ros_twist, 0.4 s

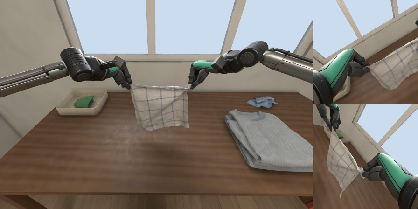R 589 -141 1123, 22 22 -95, 80 52 30, 0, tips 14 41 125, 21 51 126, 3 48 126, -13 47 122, -28 49 109. L 590 113 1122, 31 -28 -91, -92 14 -36, 0, tips 14 -41 125, 22 -51 126, 4 -52 126, -13 -47 122, -28 -49 109. Base. Head 0 32. Camera 122 0 1367, 81 0 -59, 0 -100 0

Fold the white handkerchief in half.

right_twist: {linear: {x: -0.041, y: 0.002, z: -0.003}, angular: {x: 0.06, y: 0.09, z: -0.61}}
right_gripper: {position: 0.000}
right_thumb: {thumb_x: 0.000, thumb_y: 0.000, thumb_z: 0.000}
right_index: {index_x: 0.000, index_y: 0.000, index_z: 0.000}
right_middle: {middle_x: 0.000, middle_y: 0.000, middle_z: 0.000}
right_ring: {ring_x: 0.000, ring_y: 0.000, ring_z: 0.000}
right_little: {little_x: 0.000, little_y: 0.000, little_z: 0.000}
left_twist: {linear: {x: -0.039, y: 0.000, z: -0.002}, angular: {x: 0.04, y: 0.01, z: -0.07}}
left_gripper: {position: 0.000}
left_thumb: {thumb_x: 0.000, thumb_y: 0.000, thumb_z: 0.000}
left_index: {index_x: 0.000, index_y: 0.000, index_z: 0.000}
left_middle: {middle_x: 0.000, middle_y: 0.000, middle_z: 0.000}
left_ring: {ring_x: 0.000, ring_y: 0.000, ring_z: 0.000}
left_little: {little_x: 0.000, little_y: 0.000, little_z: 0.000}
cmd_vel: {linear: {x: 0.000, y: 0.000}, angular: {z: 0.000}}
head: {pan: 0.00, tilt: 0.00}
